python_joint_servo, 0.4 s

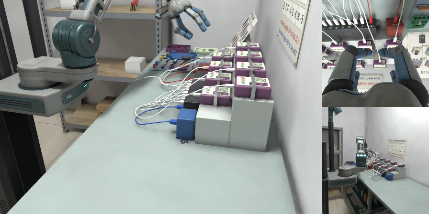R joints -1 -75 35 66 61 53 -25, 532 406 1040, 54 0 -84, 61 70 38, 88, tips 0 -24 157, 25 0 157, 0 83 157, -87 0 157. Torso joints 572. Base. Camera 743 -795 1276, -26 86 -44, 96 28 -1
arm.servo_j([-0.022, -1.309, 0.618, 1.160, 1.056, 0.929, -0.438])
arm.gripper.move(0.088)
arm.move_thumb(0.000, -0.024, 0.157)
arm.move_index(0.025, 0.000, 0.157)
arm.move_middle(0.000, 0.083, 0.157)
arm.move_ring(-0.087, 0.000, 0.157)
torso.move(0.572)
base.move(0.000, 0.000, 0.000)

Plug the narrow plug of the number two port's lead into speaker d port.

arm.servo_j([0.130, -1.737, 0.588, 1.341, 1.153, 0.907, -0.178])
